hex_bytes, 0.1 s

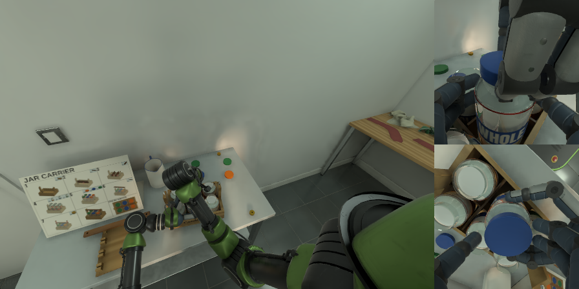R -103 624 383, -7 100 3, -47 0 -88, 62, tips 0 -40 145, 12 40 146, -12 39 147. L -108 668 377, 63 21 75, 77 -1 -64, 62, tips 0 39 145, 12 -39 147, -12 -41 147. Base. Head -20 41. Camera 808, 0 66 76, 100 0 0

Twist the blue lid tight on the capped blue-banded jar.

7FD80480E7DD8026228938008398068007C68068007CF8008008008008008008009F0800800800800800800800800800800800800800800
